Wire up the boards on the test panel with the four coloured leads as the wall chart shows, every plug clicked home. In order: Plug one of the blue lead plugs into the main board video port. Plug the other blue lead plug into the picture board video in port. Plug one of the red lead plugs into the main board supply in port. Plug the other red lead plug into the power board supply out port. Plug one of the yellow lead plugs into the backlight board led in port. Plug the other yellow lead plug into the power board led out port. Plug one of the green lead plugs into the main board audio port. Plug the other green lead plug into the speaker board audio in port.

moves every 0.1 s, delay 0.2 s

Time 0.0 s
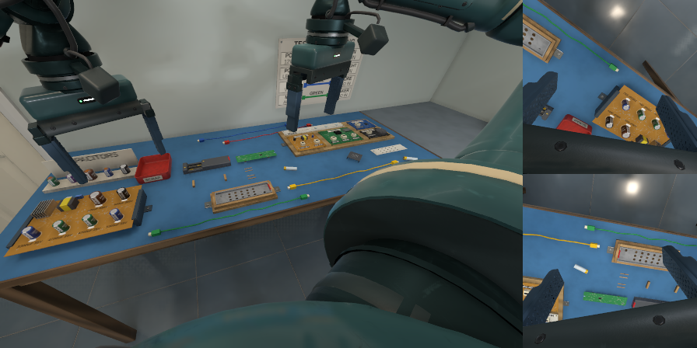C541 R527543342500600499425499434110e595505315 L443552315500600500425500434110e408515251 E459541

hold
R500502500 L500502500
R500508500e500508500 L500508500e500508500
R500516500e500517500 L500517500e500517500
R500523500e500522500 L500523500e500522500
R500527500e501524501 L500526500e499524500
R500525500e501523501 L500525500e499523500
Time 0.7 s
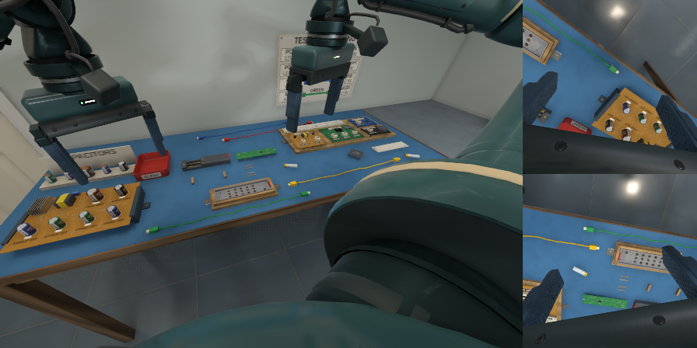C541 R527543342500600499425499434110e595504315 L443553315500600500425500434110e408514251 E459541

R500520500e500521500 L500521500e500520500
R500520500e500521500 L500520500e500520500
R500520500e500521500 L500520500e500521500
R500521500e500521500 L500520500e500521500
R500516500e499518499 L500516500e501519500
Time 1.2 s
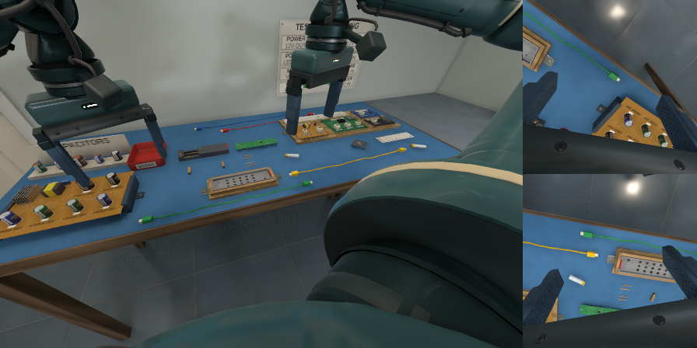C541 R527545342500600499425499434110e596505315 L443554315500600500425500434110e407514251 E459541

R500509500e499512498 L500509500e502513500
hold
hold
hold
hold
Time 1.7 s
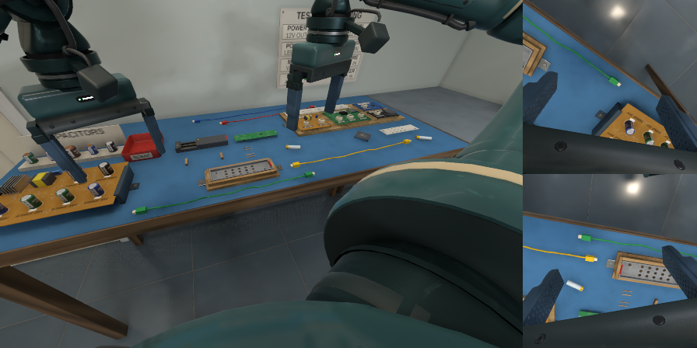C541 R527542342499600499425499434110e595505315 L443552315500600500425500434110e408515251 E459541

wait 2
R501501501500501500500
R502501501500503501500
R504501502499505502500
R505502503499507503500
R506503504499510503500
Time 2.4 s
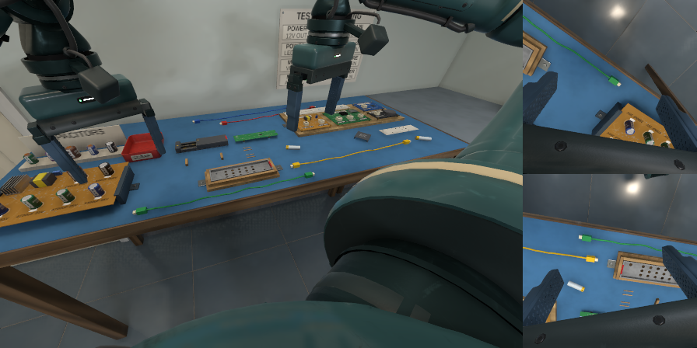C541 R528543342499600499424499436110e596506315 L443552315500600500425500434110e408515251 E459541

R506504505498511503500
R506505505497513504500
R506507505497514505500
R506508505497515505500
R504509505496515505500
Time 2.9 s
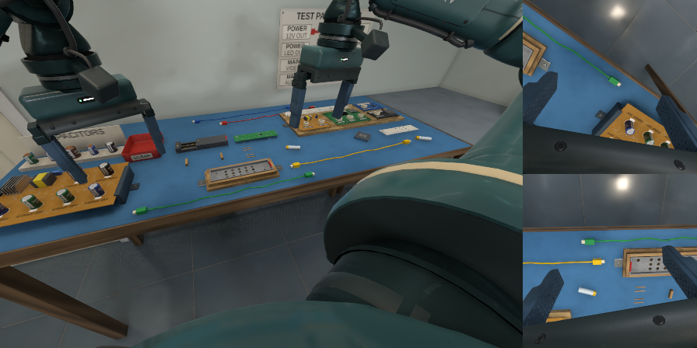C541 R531545345492600496413491451110e599513315 L443552315500600500425500434110e408515251 E459541

R501510505495516505500e505522504
R498511506494517505500e503526507
R495512505493516505500e499527510
R492512505493515504500e496526512
R488511504493515503500e493524514
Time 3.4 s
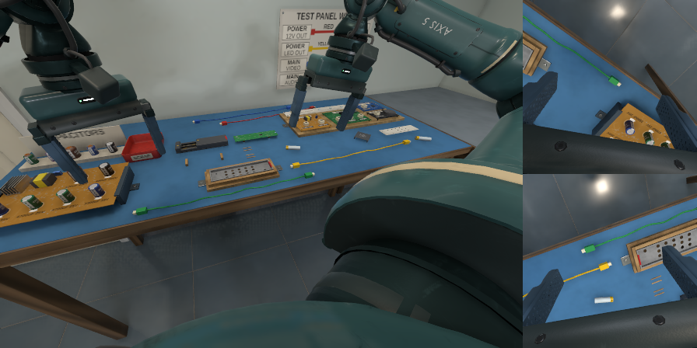C541 R532550348481598492404479481110e603526317 L443552315500600500425500434110e408515251 E459541

R484510503492515502500e488523518
R480509503493514501500e484522519
R476507502494513500500e481518520 Le500501500
R473505501494512498500e478514522
R471501500495511497500e475508522 Le500499500
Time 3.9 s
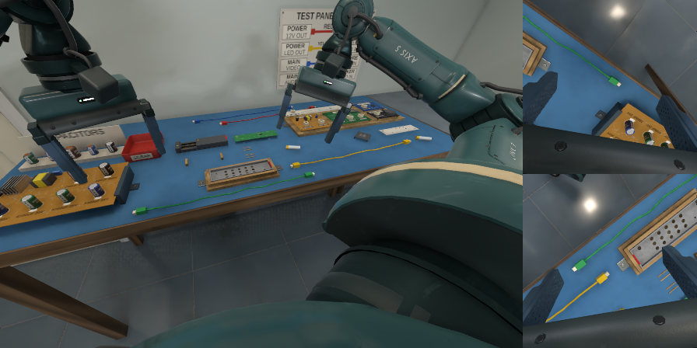C541 R525556350473595485404474512110e598539325 L443552315500600500425500434110e408515251 E459541

R470501499497511496500e474503521
R470499498498510494500e472498520 Le501500500
R470498497499509493500e470493520
R471497496501508491500e469488517 Le500500500
R473498496503507490500e470482514
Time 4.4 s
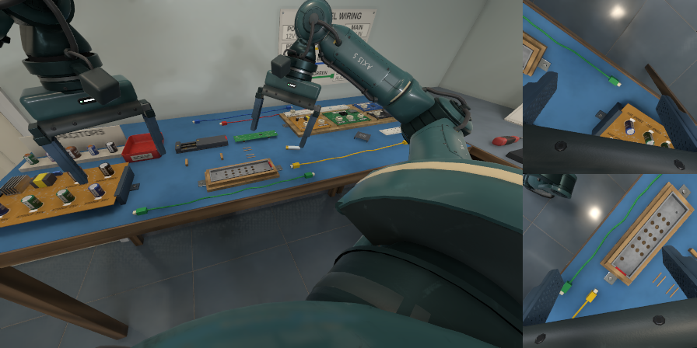C541 R509557349476595482407483534110e583542337 L443552315500600500425499434110e408514251 E459541

R476498497505507489500e469479512
R480498497507507488500e471477509 L500500500
R484497498508507488500e476474505
R488496501509507489500e477472502
R491495502510507489500e479473500
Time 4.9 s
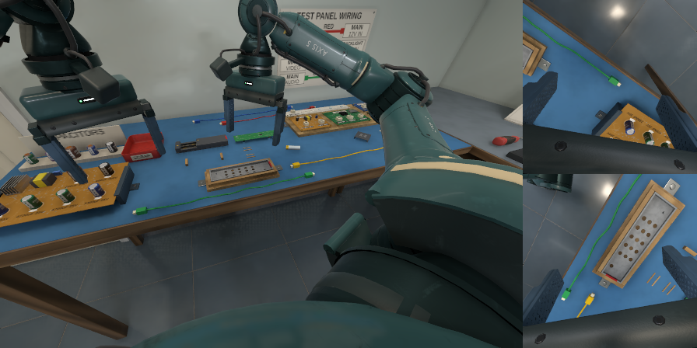C541 R495556347494599491411499546110e566533344 L443552315500600500425499434110e408514251 E459541

R494494503510508490500e481474498
R496492505511508490500e483473496
R498491506512508491500e485473494
R500490507512508492500e488475493
R501490507511508494500e490478492
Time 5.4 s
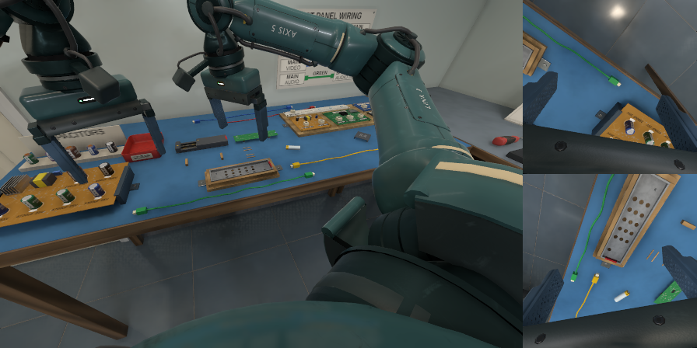C541 R491553349515598509420507559110e555518344 L443552315500600500425499434110e408514251 E459541

R502490506510507495500e492480492
R503490506509507495500e493482492
R503491505507506496500e494485493
R502493504506504497500e496489495
R502495503505503498500e497492496
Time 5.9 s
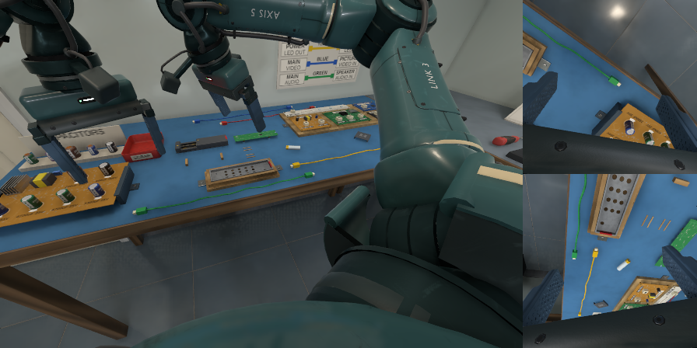C541 R491547352529592525430503572110e550506340 L443552315500600500425500434110e408514251 E459541

R502497502503502499500e499495497
hold
hold
hold
B501499499
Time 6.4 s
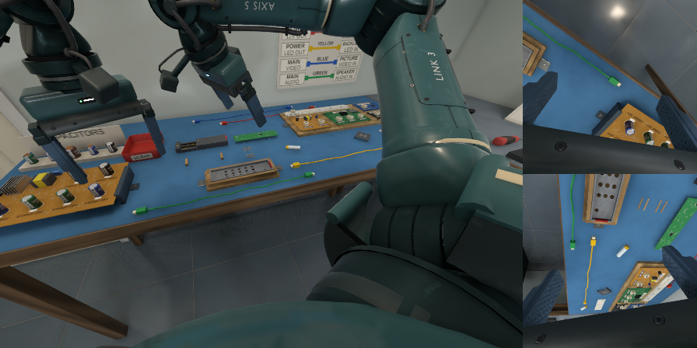C541 R492545354534589530434500575110e548502338 L443552315500600500425500434110e408514251 E459541

B504496496
B508491493
B512487489
B515483486
B518479483
B521475480
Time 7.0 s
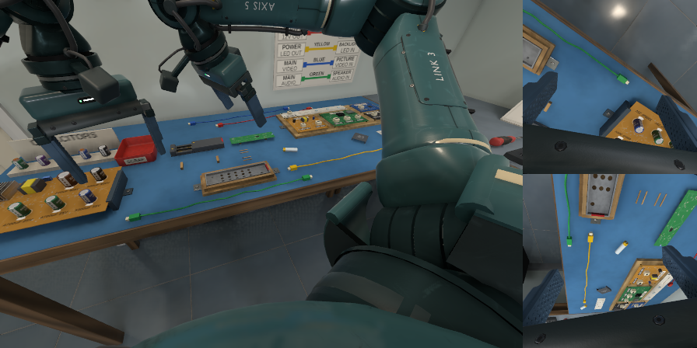C541 R492545354534589530434500575110e548502338 L443552315500600500425500434110e408514251 E459541

B524472477
B527469474
B529467473
B531464471
B532463470
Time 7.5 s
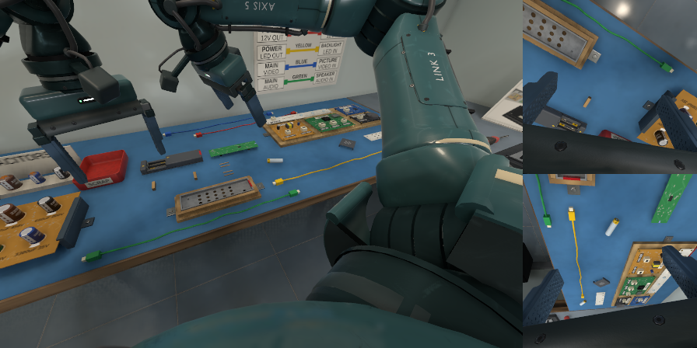C541 R492545354534589530434500575110e548502338 L443552315500600500425500434110e408514251 E459541

B532462469
B533461468
B533462469
B532463469
B531463470
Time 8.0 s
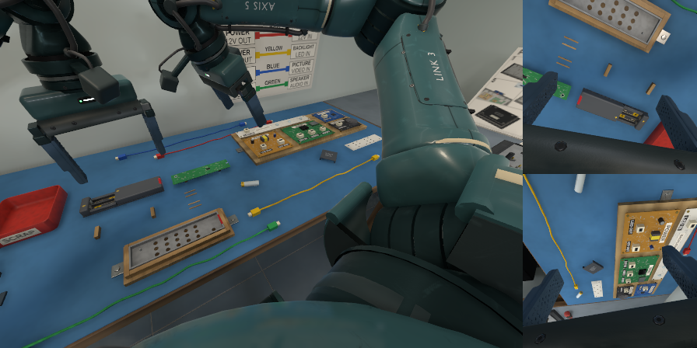C541 R492545354534589530434500575110e548502338 L443552315500600500425500434110e408514251 E459541

B530465471
B529467473
B527469475
B524472477
B521475479
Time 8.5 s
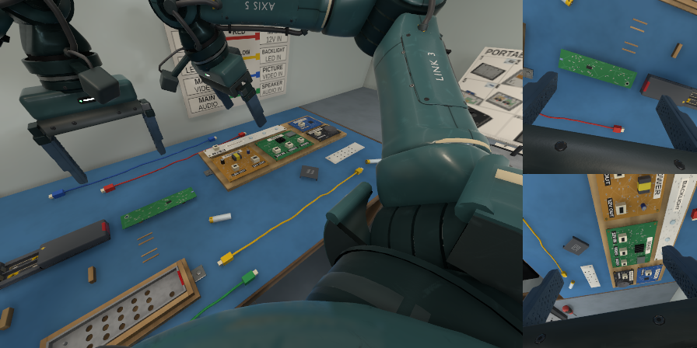C541 R492545353534589530434500575110e548502338 L443552315500600500425499434110e408514251 E459541

B518479482
B516483486
B512487489
B508491492
B504495496
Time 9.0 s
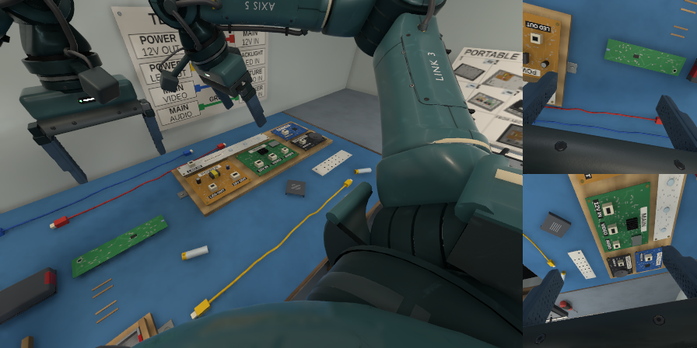C541 R492545353534589530434500575110e548502338 L443552315500600499425499434110e408514251 E459541

hold
hold
hold
hold
E502500
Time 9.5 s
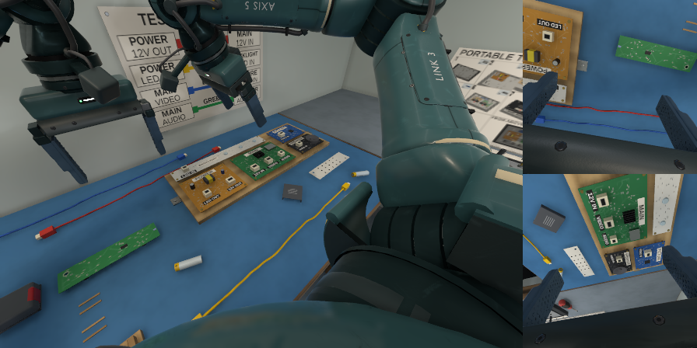C541 R492545354534589530434500575110e548502338 L443552315500600500425500434110e408514251 E459541

E518497
E548492
E582487
E608483
E617482
E608483
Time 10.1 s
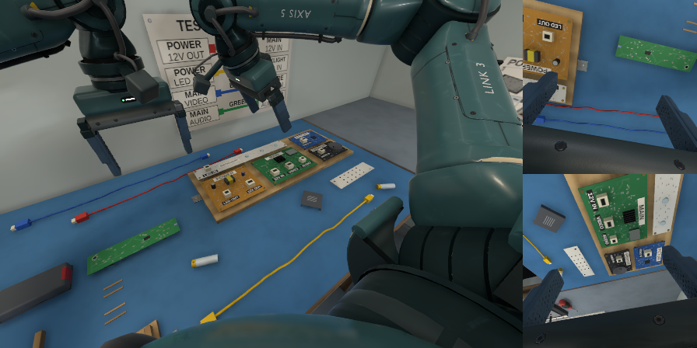C539 R513545353538589524448500585110e566502328 L458553323500600500415500448110e413515266 E469539

E582487
hold
hold
hold
hold
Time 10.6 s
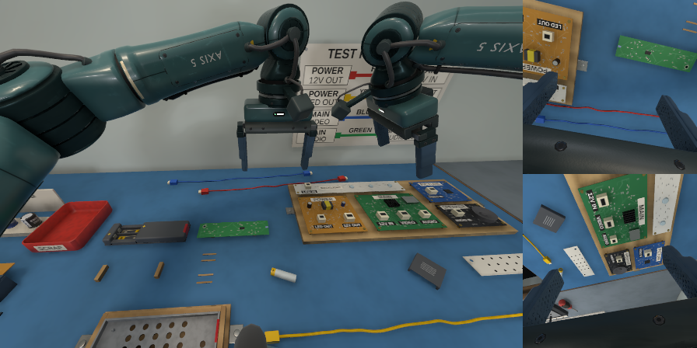C535 R573547331545589502497500600110e607504283 L510554332500600500400500497110e443517305 E499535

hold
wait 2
R498502504500500500460 L495501503501497501460
R496504509501500500460e493495503 L488503507501494502460
R493507515501499500460e487491505 L478505512502489502460
R490508520501499500460e482490508 L470507517503485503460
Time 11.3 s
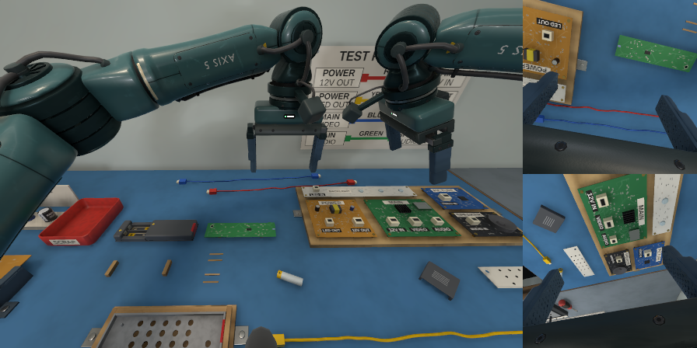C534 R575547330545589501499500600106e607504281 L512555333499600501400499497105e444517306 E500534

R488509524502499500460e480492511 L466508519504483504460
R488510525502499500460e481497513 L465508519504482505460
R489511525502499500460e482502515 L464507520504482504460
R489511525502499500464 L464507520504482504465
R488511525502499500500 L463508520504481505500
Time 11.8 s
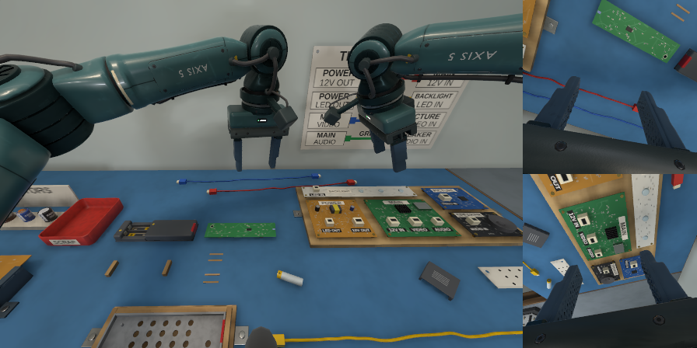C534 R570552340545589503498498600065e598501286 L498558340493600505404494474064e434517306 E500534

R487511525502499500500 L464508519505481505500
R488511525502499500500 L465508519505482504500
R488511525502499500500 L464508519504482504500
R488510525502499500500 L464508520504482504500
R488510525503499500500 L464508519504482505500
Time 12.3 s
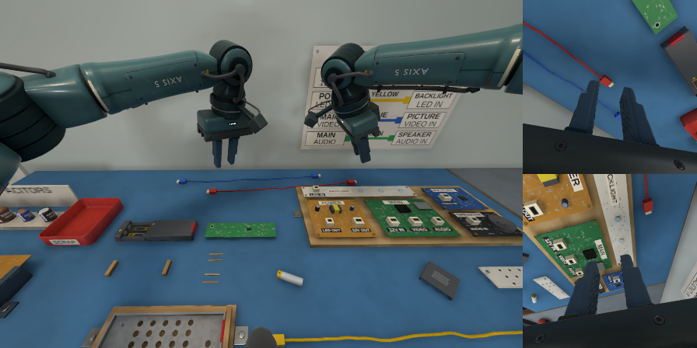C534 R563558355545589506497495600025e588504295 L476562352481598508422490439025e426519304 E500534

R488511525 L464507519504482505500
R488511525502499500500 L465507519504482505500
R488510525502499500500 L465508519504482504500
R488510525502499500500 L464508518505482504500
R488511525502499500500 L464508518505482505500
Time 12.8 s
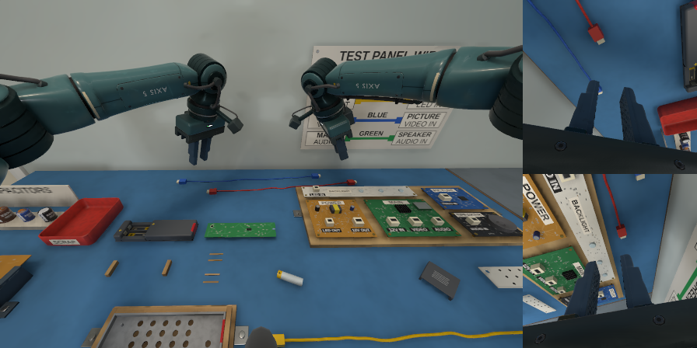C534 R556564368545589510495491600025e576510303 L457567362470595507448490415025e421521304 E500534

R488511524502499500500 L466508518504483505500
R489513522503499500500 L470510516504483504500
R489516519503498500500 L475514513504482504500
R490522513 L486521509504483504500
R491527507502499500500 L497526504504484504500
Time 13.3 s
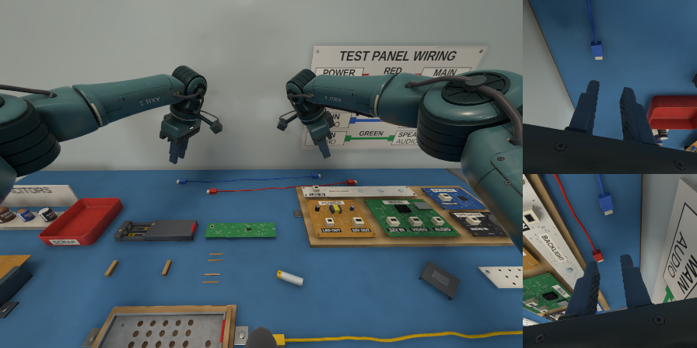C534 R550571381544589513494488599025e562520308 L438572371461592502481494402025e422524305 E500534

R494523503 L502522501503488503500
R497515501 L503515500502492502500
R499507500 L502507500
L500502500501499501500
L500500500
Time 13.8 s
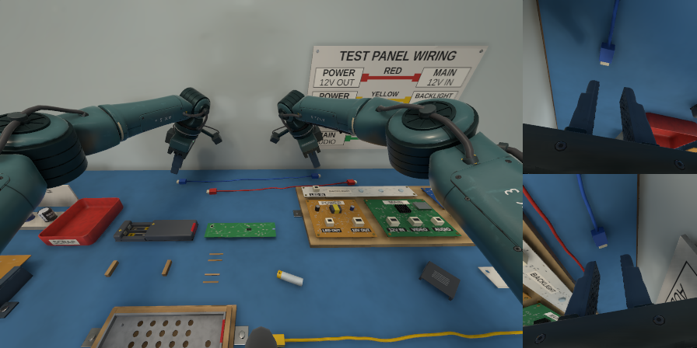C534 R546582385544588516493485599025e557527310 L435582374455589497507500400025e427531308 E500534

hold
R500500500
R501502499 L502503503
R503505499500499500500 L503507507499500499500
R503511500 L503513507
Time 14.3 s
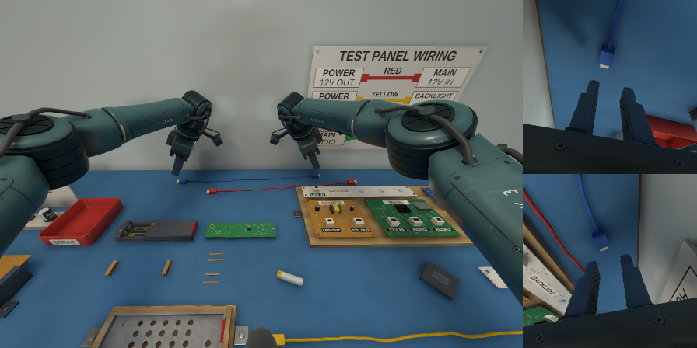C534 R546583385544588516493485599025e557527310 L435583374454589497508501400025e427531308 E500534

R503517500 L502518505
R501520500 L501521503
R500519500 L500519501
R499515500 L500515500
R500511500 L500511500
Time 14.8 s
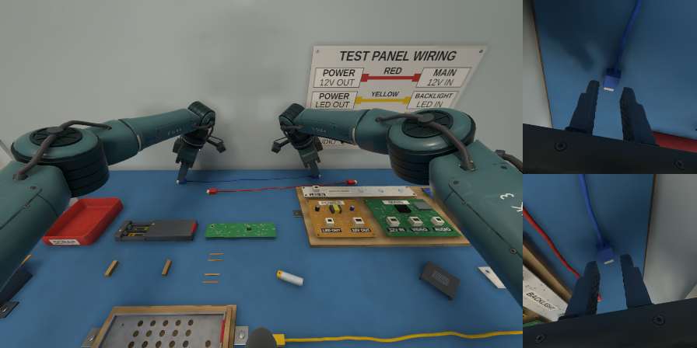C534 R547590385544588517492485599025e559530311 L436592377455589496508499400025e431536309 E500534

hold
R500501500 L500501500
R500500500501500500475 L500500500500500500475
L500500500
hold
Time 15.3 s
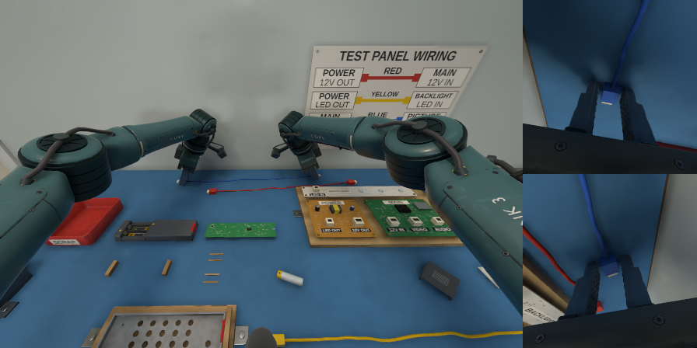C534 R547594385544588517492485599023e559533311 L436596377455589496508500400025e431538310 E500534

hold
hold
hold
R500497500 L501494500
R499491499500501501500 L501488499501499499500
R498481498502502502500 L502478498502498498500
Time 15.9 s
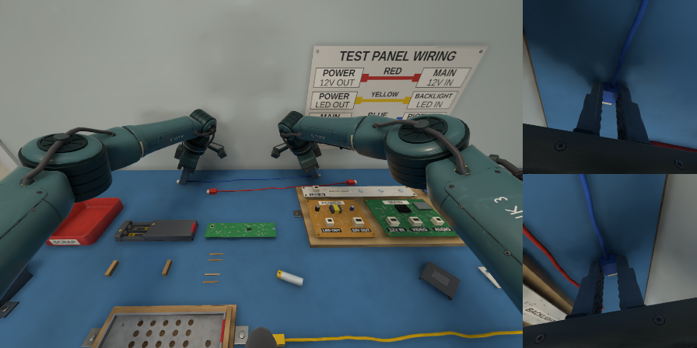C534 R547594385544588517492484598016e559532311 L436595376455589496508499400016e432538310 E500534

R497473497503503503500 L503470497503497497500
R496466497504505506500 L505463496506495495500
R494463497506507509500 L506460496508492493500
R493461497508509511500 L508459497509491491500
R495462497509510512500 L511462497510490490500
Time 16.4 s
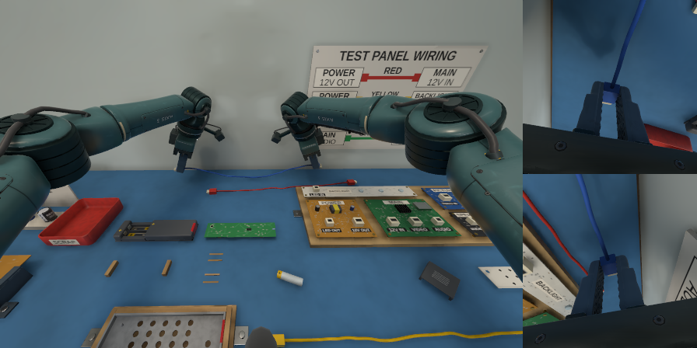C534 R545580384539590520500479598016e563525310 L438580375461592500514507401016e427531308 E500534

R498470498510510512500 L515470497511489489500
R500480498510510512500 L521480497511490489500
R504490500509510512500 L525489497511490490500
R506494500509510513500 L527494496511489490500e489495494
R507495500509510512500 L528495496511490489500
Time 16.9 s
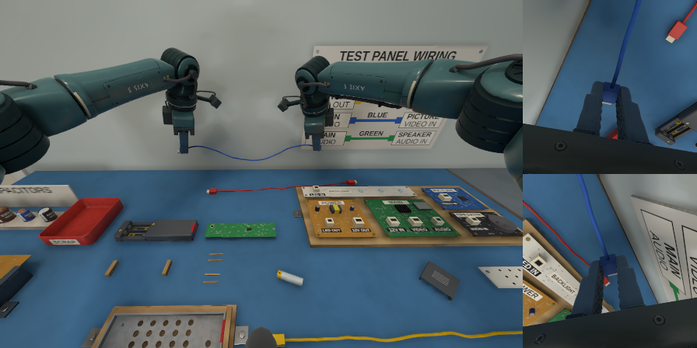C534 R544564382523592530524464590016e573515305 L446564374478596514535521409016e419522304 E500534

R507495500509510512500 L528495496511490489500
R506496501509510512500 L528496496511489489500
R506495501510510513500 L528495496511489489500
R507494500510510513500 L528495496511490489500
R507494500510510512500 L528495496511490489500
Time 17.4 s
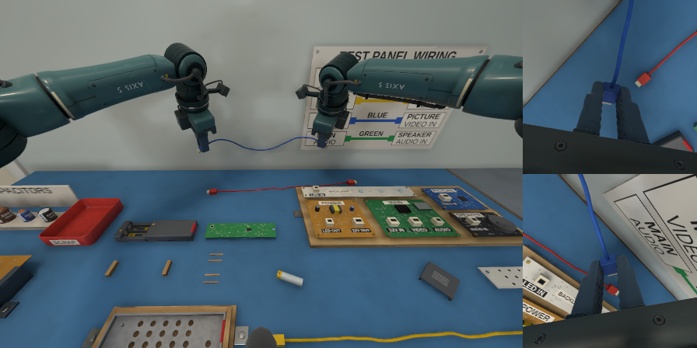C534 R547562383509590543549458576016e587513300 L462562372492594532558530424016e414521301 E500534

R507496500509510512500 L529496496511490489500
R507498500509510512500 L528497496511489490500
R506499499510510512500e519501487 L529499495511489490500
R506501498510510512500e517501488 L531501494512490489500
R505502498509510512500 L531502493512490489500
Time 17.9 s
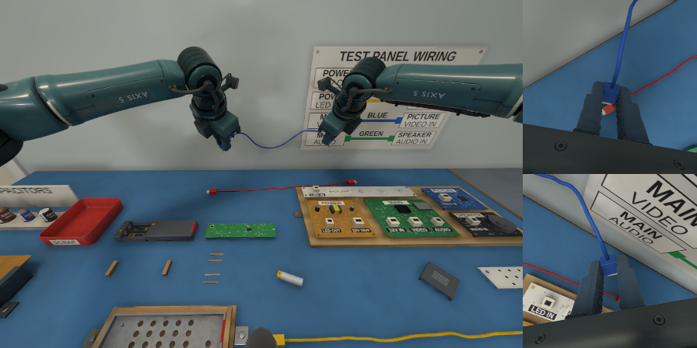C534 R551559383499581558573460556016e599514294 L477559370502586551577531445016e413521301 E500534

R505503497509510513500 L531503493511490489500
R506503497510510513500 L531503494511489489500
R506503497509510512500 L530502494511489490500
R506503498509510512500 L531502493511489490500
R506502498510510513500 L531503493512489489500e525500507
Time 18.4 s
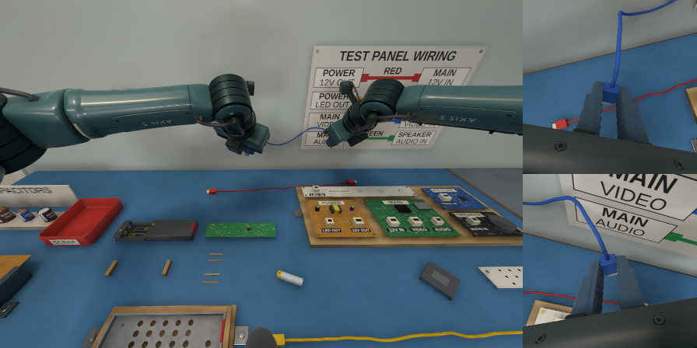C534 R555560382495569573590471534016e609516288 L494560366506572570592524468016e419522303 E500534

R506502497510510513500 L530502493512490489500e528502507
R506502497509510512500 L529501493511490490500
R506502497509510512500 L529502493511490490500
R506502497509509511500 L527502493511490490500
R504501498507507509500 L520501495508492492500
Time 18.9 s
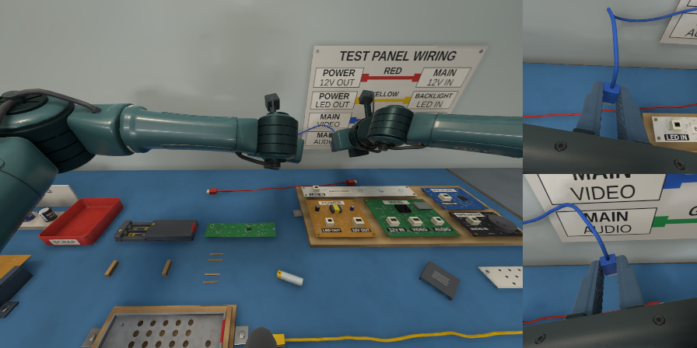C534 R558561380496553584599489512016e615523284 L511561362503554584599510490016e433524308 E500534

R503501499504505506500e502503499 L513501496505495495500
L506501498
hold
R500500500 L500500500500500500500
L500500500
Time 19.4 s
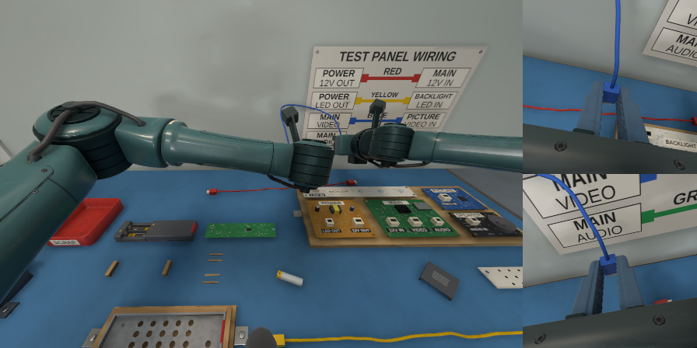C534 R560562380499545589600500502016e618527283 L519562360499544590600500501016e445527309 E500534

hold
hold
hold
B499498500
B496495500
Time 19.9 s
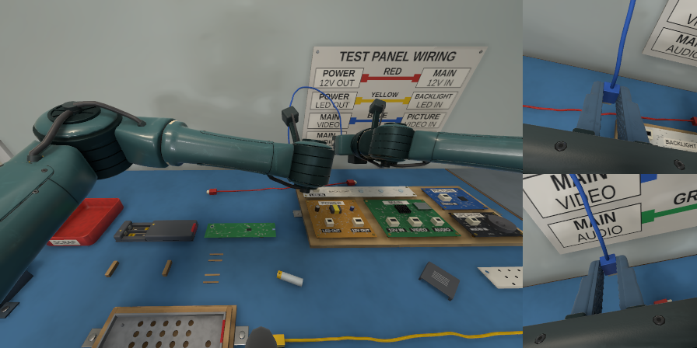C534 R560562380499545589600500502016e618527283 L519562360499544590600500501016e445527309 E500534

B493490500
B489485500
B486481500
B484477500
B482473500
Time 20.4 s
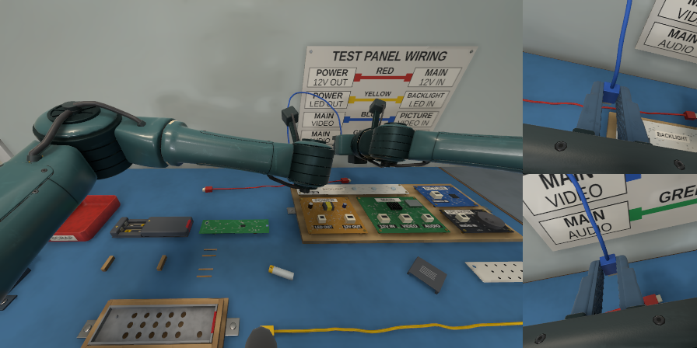C534 R560562380499546589600500502016e617527284 L519562360499544590600500501016e444527310 E500534

B480470499
B478468499
B476466500
B475464500
B474463499
